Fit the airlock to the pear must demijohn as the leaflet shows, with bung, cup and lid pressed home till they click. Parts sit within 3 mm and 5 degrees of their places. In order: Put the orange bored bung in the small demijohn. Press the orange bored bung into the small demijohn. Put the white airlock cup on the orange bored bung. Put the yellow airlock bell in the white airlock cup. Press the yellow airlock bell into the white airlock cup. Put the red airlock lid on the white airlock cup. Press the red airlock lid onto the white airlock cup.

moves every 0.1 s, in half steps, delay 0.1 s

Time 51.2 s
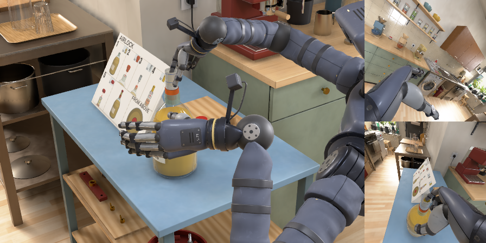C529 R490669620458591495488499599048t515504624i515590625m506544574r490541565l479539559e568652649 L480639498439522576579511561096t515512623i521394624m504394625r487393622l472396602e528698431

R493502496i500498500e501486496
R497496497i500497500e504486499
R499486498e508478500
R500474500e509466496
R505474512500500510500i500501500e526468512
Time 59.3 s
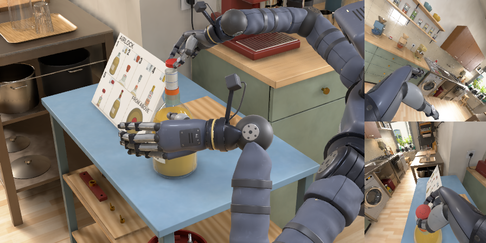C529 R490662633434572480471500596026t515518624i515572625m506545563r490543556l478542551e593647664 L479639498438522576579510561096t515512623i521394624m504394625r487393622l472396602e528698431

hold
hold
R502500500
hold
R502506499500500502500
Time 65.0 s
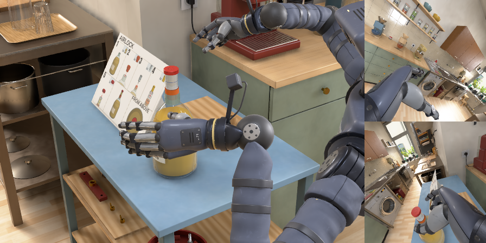C529 R509650629421557476471500596046t515505625i515588625m506544574r490540566l479539560e610649670 L480639498438522576579511561096t515512623i521394624m504394625r487393622l472396602e528698431

R435544507509500473500t500504500i500496500e439488479
R432550508507500479500e441496480
R441550506503500488500
R452546501501500496500t500501500i500498500
R468538496t500508499i500490499m500500498r500500498l500501498
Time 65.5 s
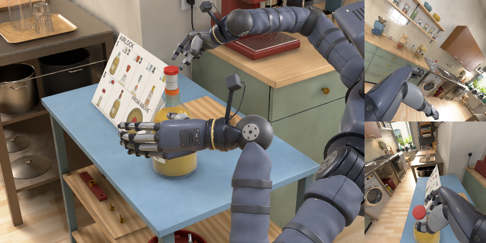C529 R493662631434572479470500595039t515509625i515583626m506544574r490540566l479539560e595647665 L479639498438522576579510561096t515512623i521394624m504394625r487393622l472396602e528698431

R481526495t500501500i500498500m501500500r501500500l500500499
R490512498i500502500m500500501
Rt500497500m500500501r500500501l500500501
Rt500499500
hold
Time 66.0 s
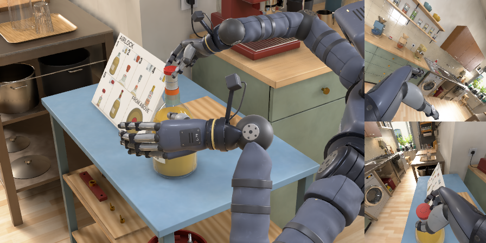C529 R488668630434572479470500595037t515511624i515582625m506544574r490540566l478539560e591650664 L479639498439522576579511561096t515512623i521394624m504394625r487393622l472396602e528698431

Rt500505500i500496500
Ri500495500
Rt500505500i500495500
Rt500504500i500495500
Rt500504500i500495500
Rt500504500i500495500
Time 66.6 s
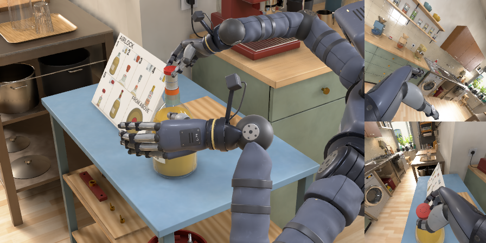C529 R488668630434572479470500595028t515517624i515576625m506544574r490540566l478539560e591650664 L479639498439522576579511561096t515512623i521394624m504394625r487393622l472396602e528698431

Rt500504500i499500500
Ri500496499
Rt500510498i501489498m500500497r500500498l501500498
R500502500t501516496i502482496r500500497
Rt501516496i502482496m500500497l501500497
Rt501517496i502482496m500500497r500500497l501500497
Rt501517497m500500497r500500497
Rm500500497l500500498
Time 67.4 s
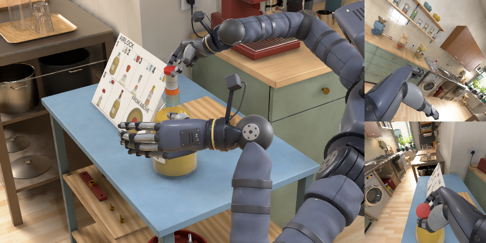C529 R488668630434572479470500595024t515520624i515573625m506544571r490540563l479539557e591650664 L479639498439522576579511561096t515512623i521394624m504394625r487393622l472396602e528698431

Rm500500497r500500497l500500498
hold
R502498500m500500497r500501497l500501498
R502496500
R502494499m500500497r500501498l500501498
hold
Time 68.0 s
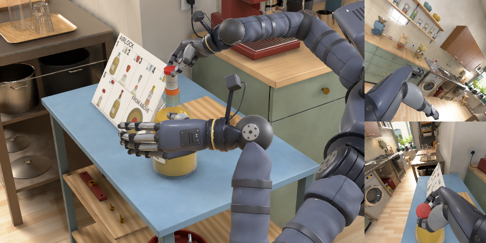C529 R488668630434572479470500595024t515520624i515573625m506544565r490541558l479540553e591650664 L479639498439522576579510561096t515512623i521394624m504394625r487393622l472396602e528698431

R502494499
Rm500501499r499501499l500501499
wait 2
R502498500t501509499i501491499
R502500500t501500500i501500500m500499500r501499500l500499500
R502502500t500499500i500502500
Rt500497500i500503500
Rt500496500i500503500
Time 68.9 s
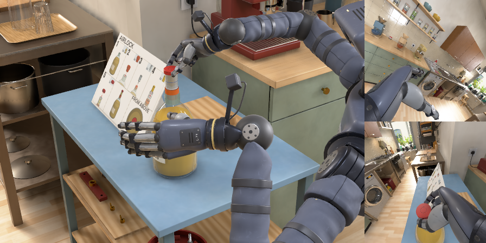C529 R488668630434572479470500595026t515518624i515575625m506544563r490541556l478541551e591650664 L479639498439522576579511561096t515512623i521394624m504394625r487393622l472396602e528698431

Rt500492500i500507500m500500503r500500502l501500501
R500500500t500485500i500515500m500500506r499501505l501499503
R504496501t500479500i500521500m500500509r500499505
R519488505500500502500m500500506l500499506
R538480511499500504500m500500505r500500502
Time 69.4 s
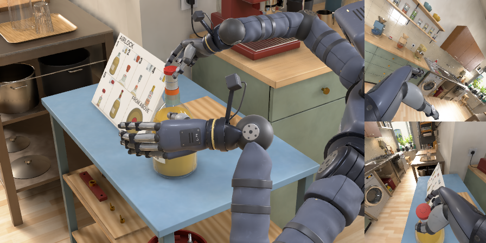C529 R488668631434572479470500595049t514503625i514591626m506543568r490541560l479540554e591650664 L479639498439522576579511561096t515512623i521394624m504394625r487393622l472396602e528698431

R557470518498500510500t501498500m500500503r500500502
R567462520494500515500e574502526
R571458521493500521500r500500502l501500501
R569456521492500525500r500500502l501500501
R563460519493500521500
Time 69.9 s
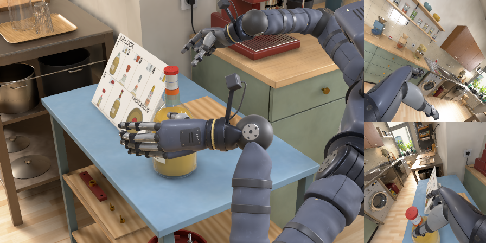C529 R503659635426563477470500596062t515494625i515600625m506543574r490540563l478539558e607651670 L480639498439522576579511561096t515512623i521394624m504394625r487393622l472396602e528698431

R553466517494500515500r500500502l500500501
R540474512497500512500
R527482509498498508500
R514490503
R504496501500500500500
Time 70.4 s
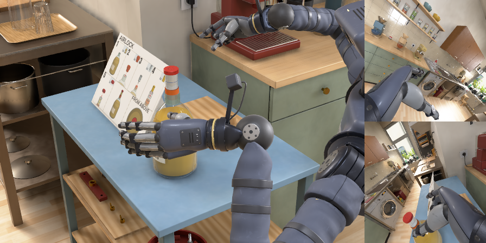C529 R516650639417550474470500595062t515494625i515600625m506543574r490540566l479539560e623655673 L480639498439522576579511561096t515512623i521394624m504394625r487393622l472396602e528698431

hold
hold
hold
hold
hold
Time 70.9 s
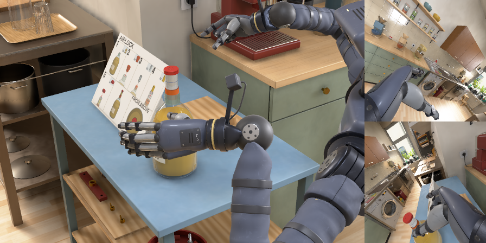C529 R517649639417550474470500595062t515494625i515600625m506543574r490540566l479539560e624655673 L479639498439522576579511561096t515512623i521394624m504394625r487393622l472396602e528698431

hold
hold
hold
hold
hold
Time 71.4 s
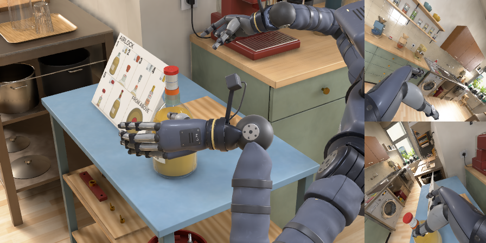C529 R517649639417550474470500595062t515494625i515600625m506543574r490540566l479539560e624655673 L479639498439522576579511561096t515512623i521394624m504394625r487393622l472396602e528698431

done
